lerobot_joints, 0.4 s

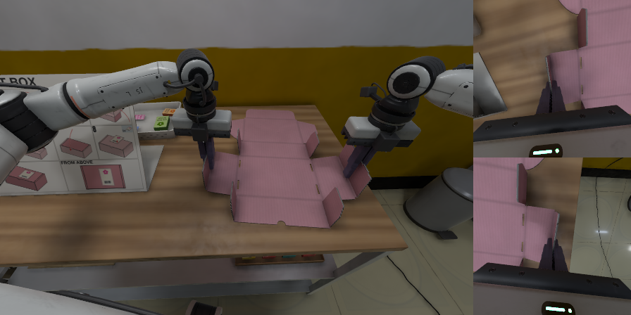R joints 95 40 -95 86 94 -89 38, 525 -228 781, 0 -1 -100, 13 -99 1, 2. L joints 85 36 -80 97 -94 98 -112, 477 163 783, 0 1 -100, 13 -99 -1, 3. Torso joints 199. Base. Head 12 46. Camera 149 16 1170, 68 14 -72, 20 -98 0
{"right_j1.pos": 95.4, "right_j2.pos": 39.9, "right_j3.pos": -95.3, "right_j4.pos": 85.6, "right_j5.pos": 93.7, "right_j6.pos": -89.0, "right_j7.pos": 38.2, "right_grip.pos": 2, "left_j1.pos": 84.8, "left_j2.pos": 36.4, "left_j3.pos": -79.8, "left_j4.pos": 97.2, "left_j5.pos": -93.7, "left_j6.pos": 97.9, "left_j7.pos": -112.5, "left_grip.pos": 2, "t1.pos": 199.5, "forward.pos": 0.0, "left.pos": 0.0, "turn_left.pos": 0.0, "pan.pos": 11.5, "tilt.pos": 45.9}

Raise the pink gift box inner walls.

{"right_j1.pos": 98.0, "right_j2.pos": 36.5, "right_j3.pos": -91.7, "right_j4.pos": 86.3, "right_j5.pos": 96.5, "right_j6.pos": -93.3, "right_j7.pos": 41.2, "right_grip.pos": 0, "left_j1.pos": 89.3, "left_j2.pos": 30.7, "left_j3.pos": -77.8, "left_j4.pos": 95.7, "left_j5.pos": -89.2, "left_j6.pos": 101.6, "left_j7.pos": -106.3, "left_grip.pos": 3, "t1.pos": 200.7, "forward.pos": -0.1, "left.pos": -0.1, "turn_left.pos": 0.0, "pan.pos": 11.5, "tilt.pos": 45.8}
